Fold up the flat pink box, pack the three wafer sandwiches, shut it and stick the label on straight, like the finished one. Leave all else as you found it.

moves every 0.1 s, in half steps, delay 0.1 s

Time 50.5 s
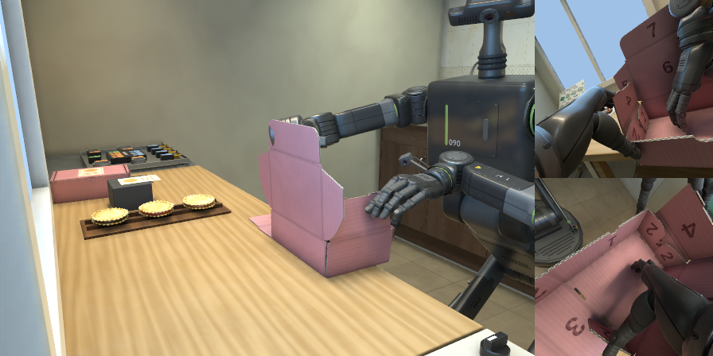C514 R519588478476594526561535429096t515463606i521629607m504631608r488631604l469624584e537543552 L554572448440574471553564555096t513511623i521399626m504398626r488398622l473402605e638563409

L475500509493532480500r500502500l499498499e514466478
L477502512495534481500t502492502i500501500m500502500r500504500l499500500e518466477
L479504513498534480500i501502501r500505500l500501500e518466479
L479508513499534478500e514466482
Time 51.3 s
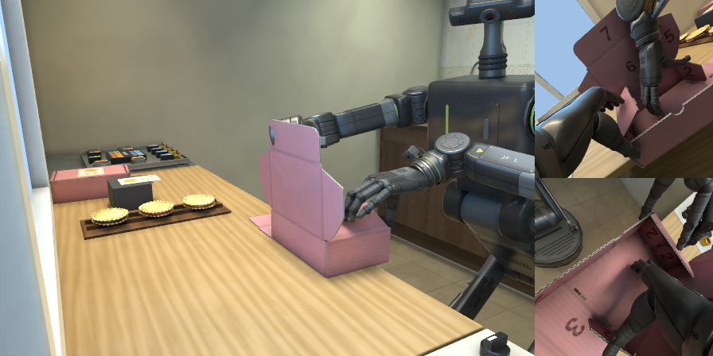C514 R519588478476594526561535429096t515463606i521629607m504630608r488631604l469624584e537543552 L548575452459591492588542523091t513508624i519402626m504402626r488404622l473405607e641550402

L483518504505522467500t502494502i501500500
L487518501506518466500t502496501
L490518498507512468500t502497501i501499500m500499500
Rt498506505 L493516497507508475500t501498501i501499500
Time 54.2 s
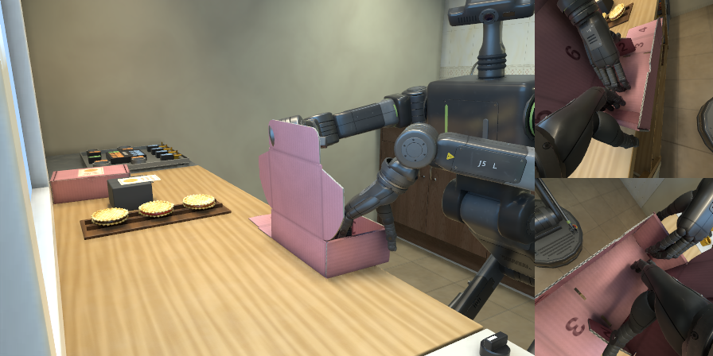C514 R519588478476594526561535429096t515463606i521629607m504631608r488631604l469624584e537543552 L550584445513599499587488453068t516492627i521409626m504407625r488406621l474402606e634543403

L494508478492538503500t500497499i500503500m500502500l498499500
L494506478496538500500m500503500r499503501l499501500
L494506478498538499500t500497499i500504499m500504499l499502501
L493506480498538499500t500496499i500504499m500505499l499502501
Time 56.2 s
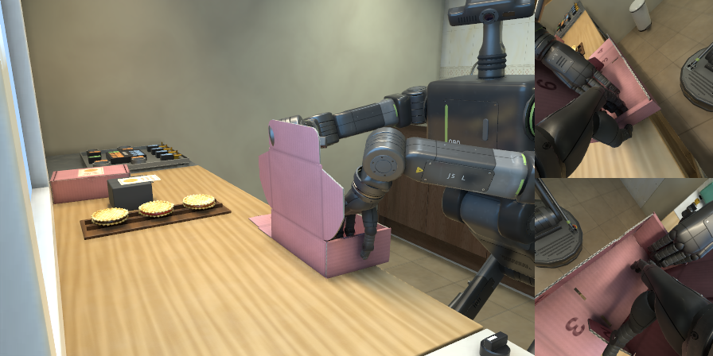C514 R519588478476594526561535429096t515463606i521629607m504631608r488631604l469624584e537543552 L543586443505599489544487411022t516469622i521432624m504432624r488411622l473414610e622545410

Lt500493498i499504500r500502500
L499510502t500490497i499504499m500503500
Lt501488497i500505499r500502500
Lt501487496i500505499r500502500
Lt501485496i500505499m500503500r500502500
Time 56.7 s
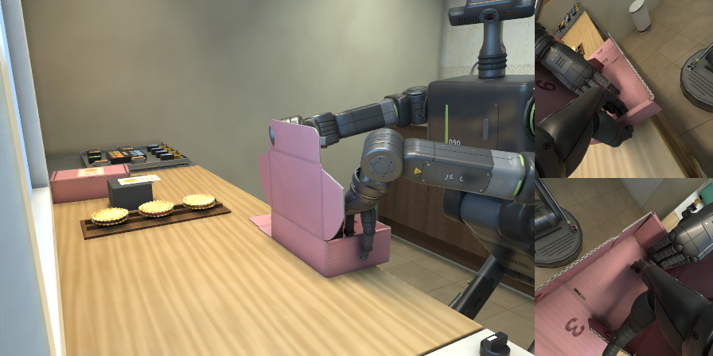C514 R519588478476594526561535429096t515463606i521629607m504630608r488631604l469624584e537543552 L543587444505599489544487411021t516470623i521435624m504434625r488415622l473414610e622545410

Rt497507505 Lt501484495i500506499m500503499r500503500
Lt501483495i500507499m500504499
Lt501482494i499508498r500503500
Lt501480494m500505499r500503500
Rm504497504 Lt502479493i499509498r500503500
L499508502t502478492r500504499
Lt502477491i500510497m501506498r500504499
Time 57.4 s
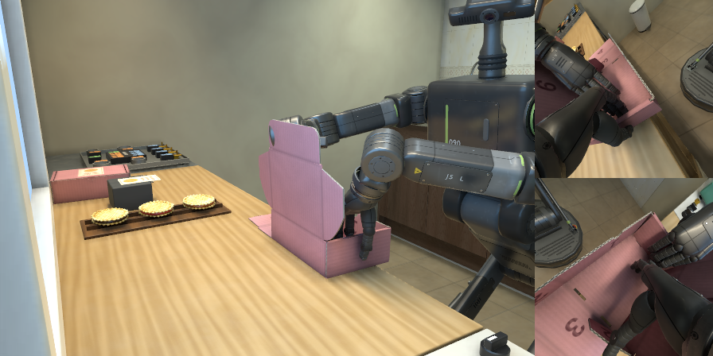C514 R519588478476594526561535429096t515463606i521629607m504630608r488631604l469624584e537543552 L543586444505599489544488411020t516469623i521435625m504434625r488420622l473413610e622545410

Rm504498504 L499506502
Lt502475490i500511497r500503500l499498499
L500504500
Lt502473489i499512496m500507498r500503500
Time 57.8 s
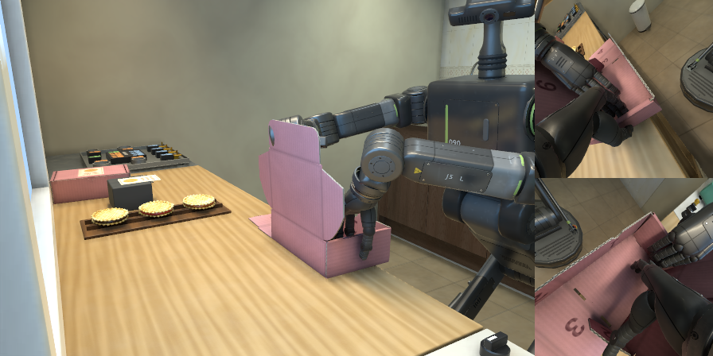C514 R519588478476594526561535429096t515463606i521629607m504630608r488631604l469624584e537543552 L543586444505599489544488411019t516469623i521435625m504434625r488424621l473414610e622545410

L499502502t503472488i499514495m500509497r500504500
Rm504498503 Lt503471487i499515495
Lt503470486m500509497r500504500
hold
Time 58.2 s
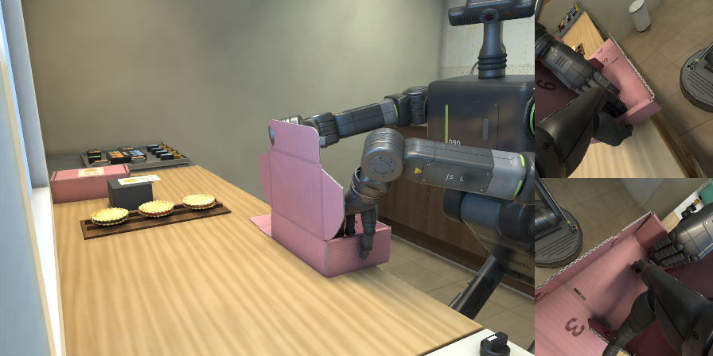C514 R519588478476594526561535429096t515463606i521629607m504630608r488631604l469624584e537543552 L543586443505599488544487411015t516467622i521437624m504436624r488428621l473415610e622545410

Lt503469486i499514496r500504500
Lt503468485i499515495m500508497r500504500
Lt504468485i500515495m500508498
Lt504467483i500516494m501508497r500504499
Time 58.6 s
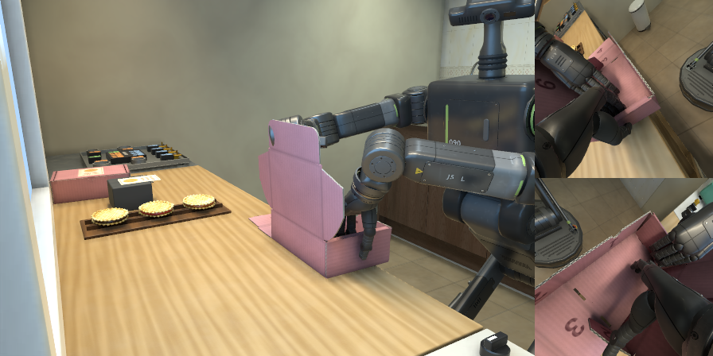C514 R519588478476594526561535429096t515463606i521629607m504629609r488631604l469624584e537543552 L544587443506599488544487411007t516463622i520441624m504440624r488433621l473415610e622545410

Rm504500502 Lt504467483m501508498r500504499
Lt504468482i499515494l499497499
L496502509t504467481i499516494m500507497r500503500
Rm503502502 L496504509t504466480
Rt498507505m503502501 L495506511m500507497r500502500
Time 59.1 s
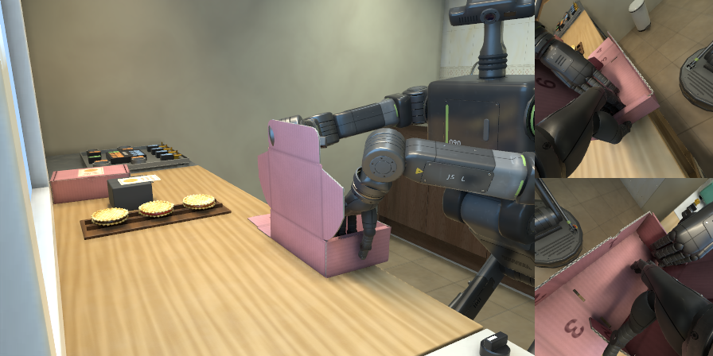C514 R519588478476594526561535429096t515463606i521629607m505629609r488631604l469624584e537543552 L544587443506599488544487411004t516462622i522443624m504442624r488438620l473415610e622545410

L495508511r500503500
hold
Rm503503501 L495508511r500502500
Lr500503500
L495506511
Rt499507506m503504501 L495504511
L495502511t504465479r500503499
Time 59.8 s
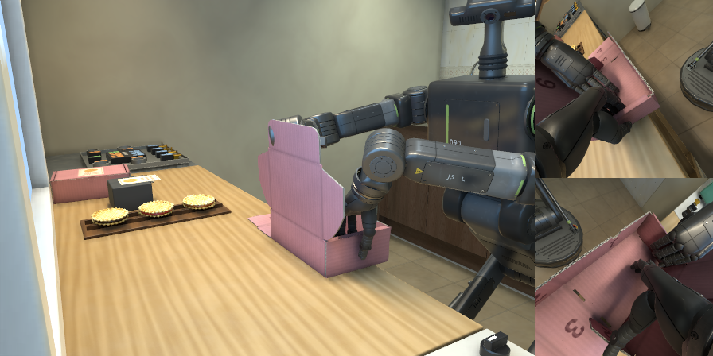C514 R519588478476594526561535429096t515464606i521629607m504629609r488631604l469624584e537543552 L544587443506599488544487411004t516462622i522443624m504443624r488443620l473415610e622545410

hold
Rm502504500 L495500511
Rt498507505 L495498511
Rm502504500
Rm502504500
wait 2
Rm502505500 L499506508
L500512504t503472486i499511495m500505498r500501500l500498499
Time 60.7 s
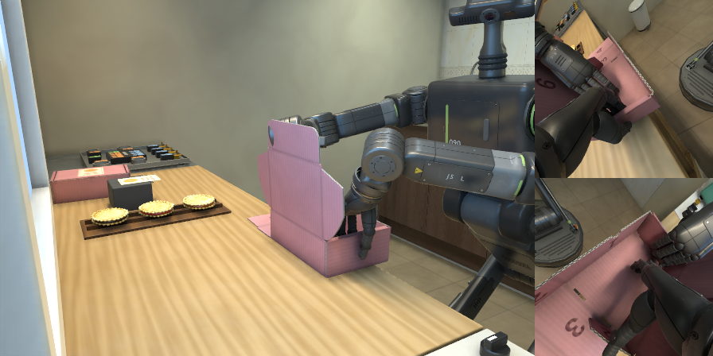C514 R519588478476594526561535429096t515463606i521629607m504630608r488631604l469624584e537543552 L544586443506599488544487411004t516462622i522443624m504443624r488443620l473415610e622545410

Lt501490496i499504498m500502499l500499500
L500510504t500501500i500499500m500499500r500499500l500499500
L500508504t500501500i500499500l500498499
L501506503t500501500i500498500m500497500r500497500l500497499
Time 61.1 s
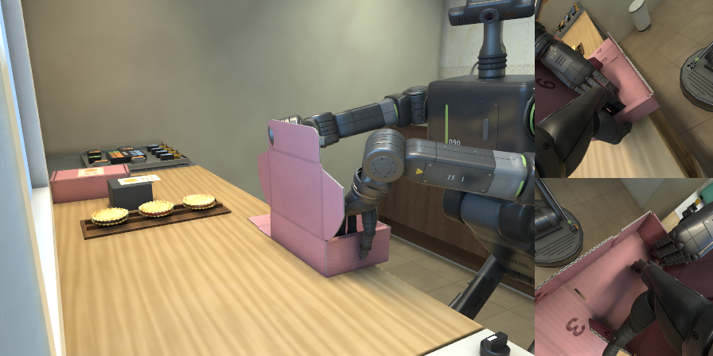C514 R519588478476594526561535429096t515464606i521629607m504631608r488631604l469624584e537543552 L544587443505599488544487411007t516465623i521442624m504442624r488442620l473415610e623545410

L500502500t500500499i500497500m500497500r500497500l500497499e501492498
L500496500496498498500t500501499i500496500m500496500r500496500l500495499
L498468504487498494500t500507501i500492501m500493501r500493501l500494498
L499442506475500487500t499510502i500493501m500493501r500492501l499491497
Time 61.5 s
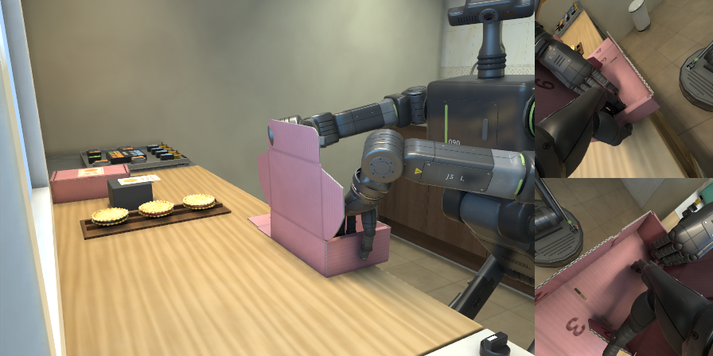C514 R519588478476594526561535429096t515463606i521629607m504631608r488631604l469624584e537543552 L544586443506599487544485411014t516467622i522439624m504438624r488438620l473413610e622543410

Rt498508505 L499422508463500480500t499508502i500495501l499494498
Rm502503501 L503426503454500476500t499503501i500497501l500497499
L509440493445500472500m500499500l500501500
L517462481443500471500l500503501
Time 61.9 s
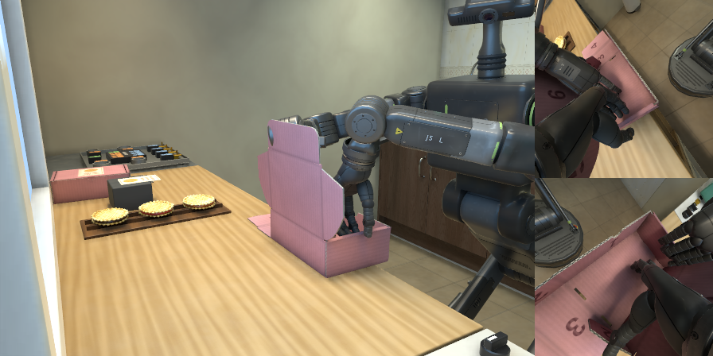C514 R519588478476594526561535429096t515464606i521629607m504631608r488631604l469624584e537543552 L545572443519590462540457419029t515475624i522432625m504432625r488431621l472406608e612529416

L514492482460500481500l500503501
L507514488l500503501
L503524493496500498500l500504501
Rt499507505 L503526493
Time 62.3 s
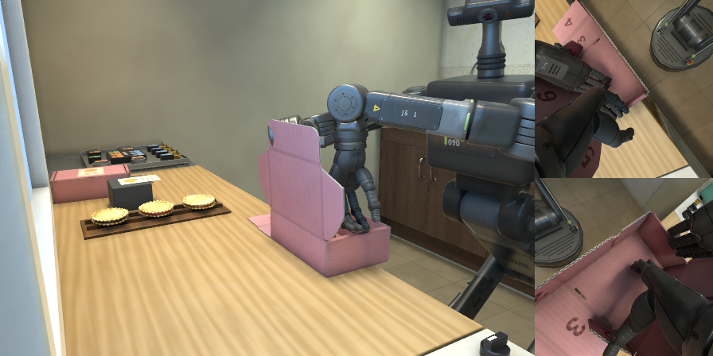C514 R519588478476594526561535429096t515464606i521629607m504631608r488631604l469624584e537543552 L547570440528577443534436431028t515475624i522431626m504433624r488431621l472410609e608526419

L504530491i499499500m500497501e504508495
L506534487m500495502l500502500
Rm503502501 L507534483i500495501m500492504r499498501l500505500
Rm504501501 Li500492501m500490505r499496501l500504500
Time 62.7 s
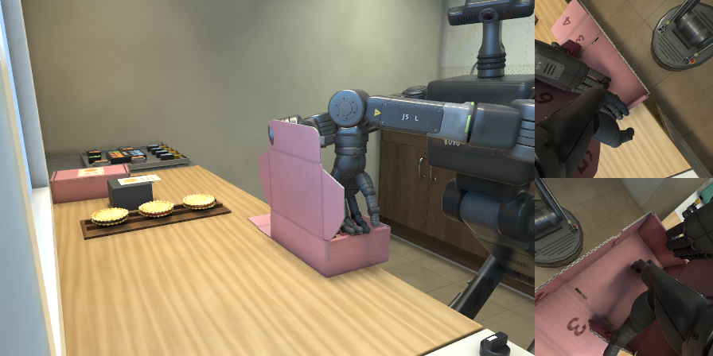C514 R519588479476594526561535429096t514464606i521629607m503632608r488631604l469624584e537543552 L547572440527577443535437431022t515475624i521438624m504438622r488434620l472414609e609526419

Li500490502m500488506r499495502l500504500
Rt501506505m505500502 Li500489502m500486506r499494502l500505500
Li500487503m500485506r499494502l500505500
Rm505500502 Li500487503m500484506r499494501l500506500
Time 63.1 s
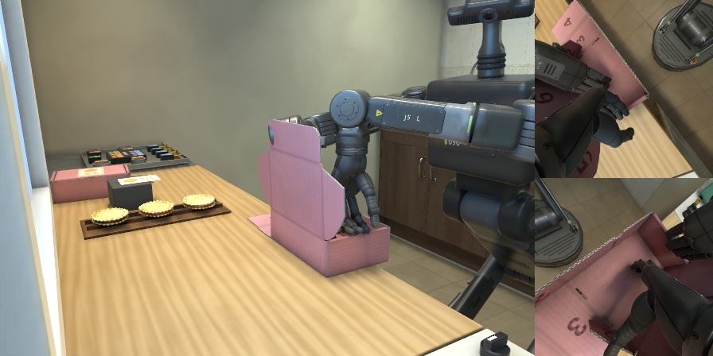C514 R519588479476594526561535429096t514464606i521629607m503632607r488631604l469624584e537543552 L547572440526578443535437431023t515475624i521437624m504437623r488433621l472421609e609527418

R501522503507498499500m505500502 L504514486i500486503m500484506r499494501l500505500
R502514501502498494500t501506505 L501486492i500485502m500483505l500505500
R503508497501498492500m506500502 L500472496m500484504r500496501
R507504494499498493500 L498472499i501491501r501501500
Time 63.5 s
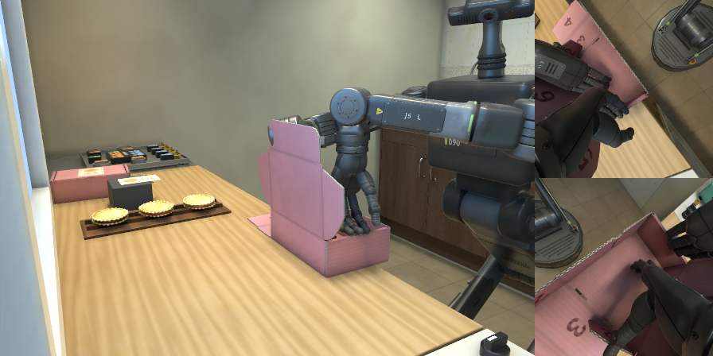C514 R519588478478594525562533429096t516463606i521629607m506631609r488631604l469624584e537543552 L547569439528577443535436431033t515475624i521426626m504427627r487427622l472427609e609525419

R509498493495494502500 L501478503i500503500r501503499
R508492497487490516500t498507505m498499500 L504486502i500508499m500508498r500504499
R504486502480484531500m498499499 L504488500i500509499m500511497
R502478505476480540500t497504503m496499499 L503490497m500510497r500501500
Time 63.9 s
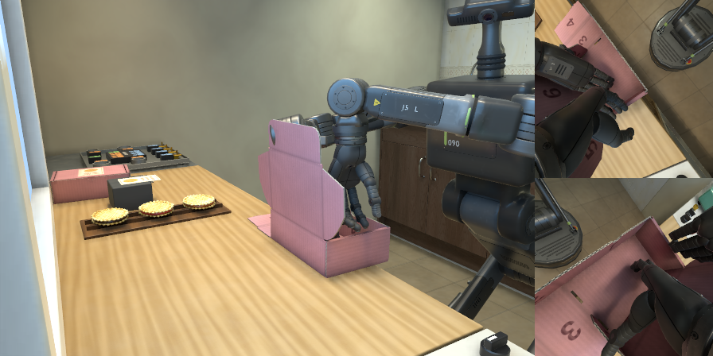C514 R520587476471594520563534430096t516467608i521629607m507631610r488631604l469624584e536543556 L547566439529577442534436431034t515475624i521428626m504424628r487430622l472428609e609523419

R503470523473490532500t499498499i500495505m497492506r500495505l502495506 L502490501502500501500t500507500i500495499m500498498r500493500l500494500
R510462554471514512500t500495497i500489509m498487510r500489510l503490511 L500492504507500505500t500509500i500492500m500493500r500491500l500492500
R511460585470538489500i500488510m500487510r500489510l502489511 L495498517519500512500i500493500m500493500
R516460605468552473500i500487509m500487508r500487509l501489510 L482506536537500526500
